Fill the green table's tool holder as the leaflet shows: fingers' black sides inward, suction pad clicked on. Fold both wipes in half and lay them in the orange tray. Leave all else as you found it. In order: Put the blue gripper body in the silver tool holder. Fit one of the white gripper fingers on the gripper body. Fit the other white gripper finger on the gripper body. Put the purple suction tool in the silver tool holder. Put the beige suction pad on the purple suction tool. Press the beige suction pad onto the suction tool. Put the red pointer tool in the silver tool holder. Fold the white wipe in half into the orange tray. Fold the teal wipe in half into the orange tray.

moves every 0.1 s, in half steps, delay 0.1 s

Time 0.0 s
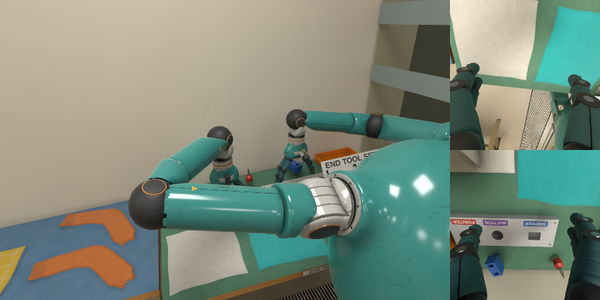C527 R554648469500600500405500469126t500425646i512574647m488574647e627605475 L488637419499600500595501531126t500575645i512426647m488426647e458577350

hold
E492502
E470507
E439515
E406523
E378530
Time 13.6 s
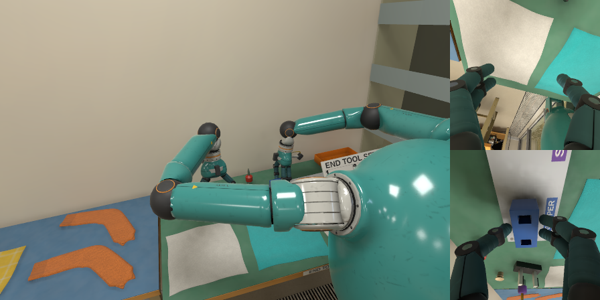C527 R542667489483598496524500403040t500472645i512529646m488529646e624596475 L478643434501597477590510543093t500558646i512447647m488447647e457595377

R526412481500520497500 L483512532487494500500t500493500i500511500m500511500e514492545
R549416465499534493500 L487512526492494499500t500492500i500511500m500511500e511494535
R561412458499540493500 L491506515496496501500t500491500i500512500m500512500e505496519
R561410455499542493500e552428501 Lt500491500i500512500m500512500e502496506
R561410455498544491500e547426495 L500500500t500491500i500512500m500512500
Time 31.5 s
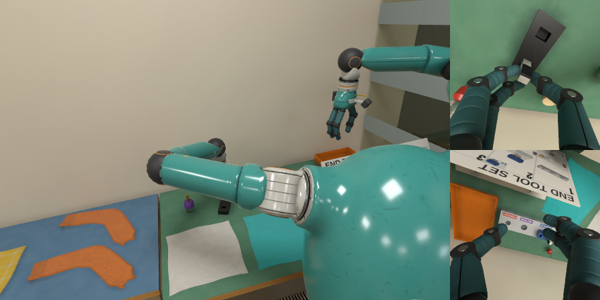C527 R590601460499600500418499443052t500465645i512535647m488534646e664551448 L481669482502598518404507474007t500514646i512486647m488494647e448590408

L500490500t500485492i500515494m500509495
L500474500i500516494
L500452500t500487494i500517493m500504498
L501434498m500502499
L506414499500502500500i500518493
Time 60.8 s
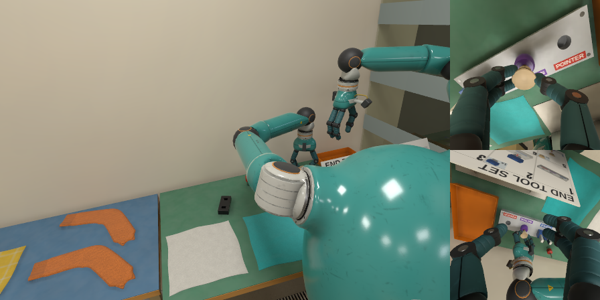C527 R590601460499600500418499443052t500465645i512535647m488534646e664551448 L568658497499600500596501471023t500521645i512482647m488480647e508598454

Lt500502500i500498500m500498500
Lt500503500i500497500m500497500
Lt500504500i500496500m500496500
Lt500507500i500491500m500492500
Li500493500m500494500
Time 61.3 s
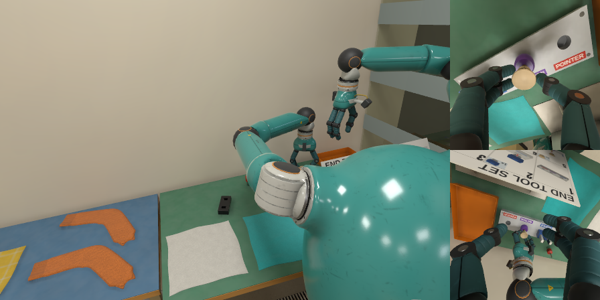C527 R590601460499600500418499443052t500465645i512535647m488534646e664551448 L568658497499600500596501471031t500525646i512477647m488476647e508598454

hold
hold
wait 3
L500498500
hold
L500490500
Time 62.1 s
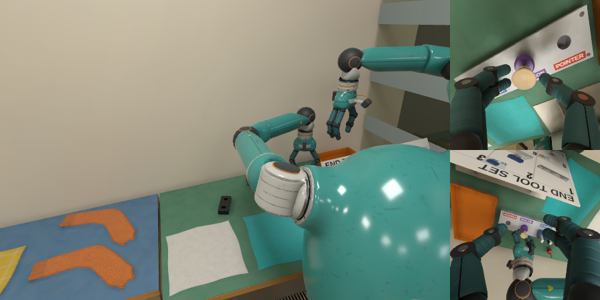C527 R590601460499600500418499443052t500465645i512535647m488534646e664551448 L568658497499600500596501471042t500530646i512471647m488471647e508598454

L500482500
L503476500
L503480500500500497500
L503488500
L500496500
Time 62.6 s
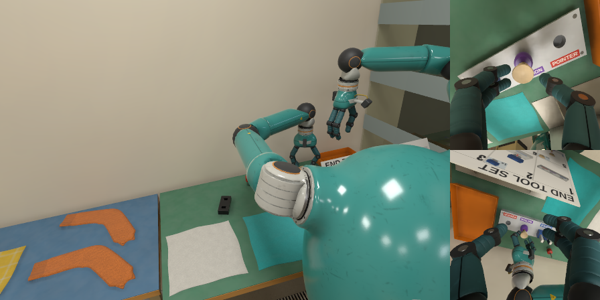C527 R590601460499600500418499443052t500465645i512535647m488534646e664551448 L568653497500600500596500471042t500530646i512471647m488471647e508596454

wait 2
Lt500495500i500506500m500505500
hold
Lt500495500i500506500m500505500
Lt500495500i500506500m500505500
Lt500495500i500506500m500505500
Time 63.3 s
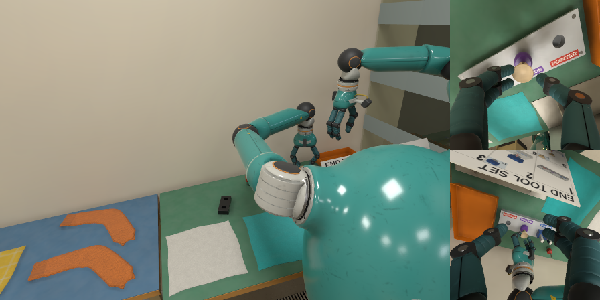C527 R590601460499600500418499443052t500465645i512535647m488534646e664551448 L568653497500600500596500471031t500525646i512477647m488476647e508596454

Lt500495500i500506500m500505500
Lt500495500i500506500m500505500
Lt500495500i500506500m500505500
Lt500495500i500506500m500505500
Lt500495500i500506500m500505500
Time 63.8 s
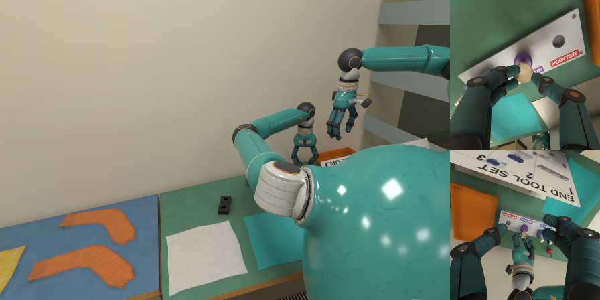C527 R590601460499600500418499443052t500465645i512535647m488534646e664551448 L568653497500600500596500471015t500517646i512486647m488483647e508596454

Lt500495500i500506500m500505500
Lt500495500i500506500m500505500
Lt500495500i500506499m500505500
Lt500495500m500505500
L500502500t500495500m500505500
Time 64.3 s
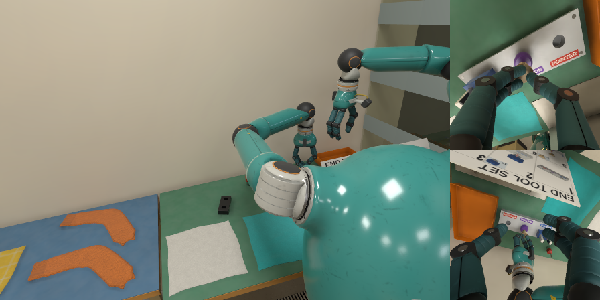C527 R590601460499600500418499443052t500465645i512535647m488534646e664551448 L568653497500600500596500471000t500510646i512494647m488490647e508596454

L500508500t500498499i500502499m500502499
L500516500t500492496i500507497m500507497
L500520500t500485492i500513494m500512494
L498524499t500481489i500516492m500515493
L497528500i500514493
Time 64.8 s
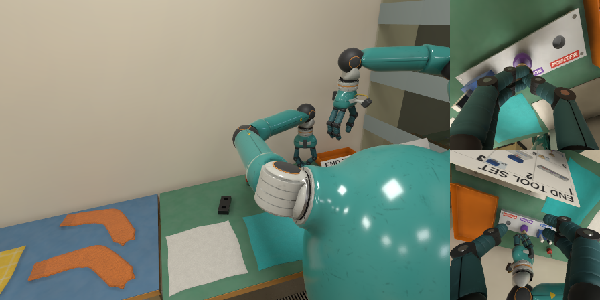C527 R590601459499600500418499443052t500465645i512535647m488534646e664551448 L569654497501600500596499471000t500504644i512499645m488497645e508596454

L497528500t500484491m500511495
L497532500
L494532501
hold
L494526501
L494514501
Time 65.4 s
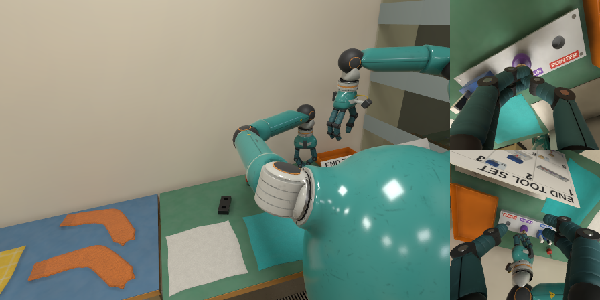C527 R590601459499600500418499443052t500465645i512535647m488534646e664551448 L569655497501600500596499471000t500503643i512500644m488499644e508597454

L496510499
L496508499
hold
L497510500
hold
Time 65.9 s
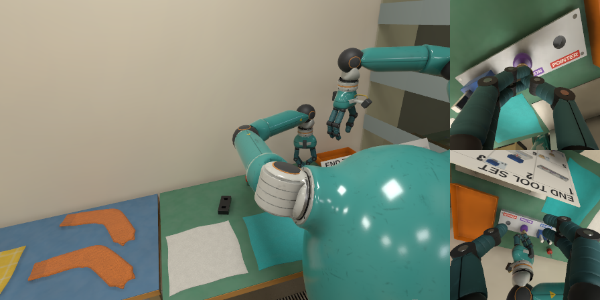C527 R590601460499600500418499443052t500465645i512535647m488534646e664551448 L569655497501600500596499471000t500503643i512499644m488499644e508597454

L498506499t500488494i500509496m500507496
L498500499t500504499i500494500m500493500
L497492500t500522502i500477502m500477502
L499486502t500527502i500472502m500480502
L500486500m500479502
hold
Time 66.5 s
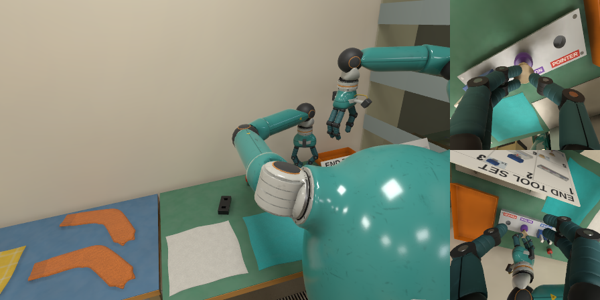C527 R590601460499600500418499443052t500465645i512535647m488534646e664551448 L568653497500600500596500471020t500520645i512482646m488482646e508596454

L500498500
L499498502
hold
L497500500m500499500
hold
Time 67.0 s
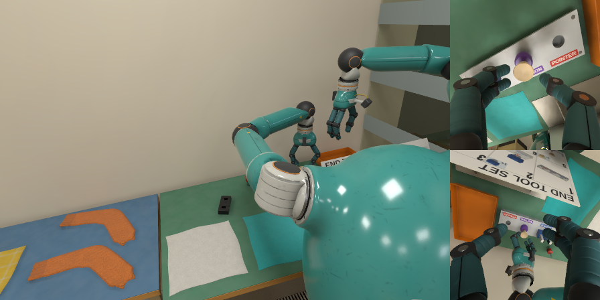C527 R590601460499600500418499443052t500465645i512535647m488534646e664551448 L568652497500600500596500471043t500530645i512470647m488471647e508595454

hold
L500504500
L500506500
L498510499
L498518499
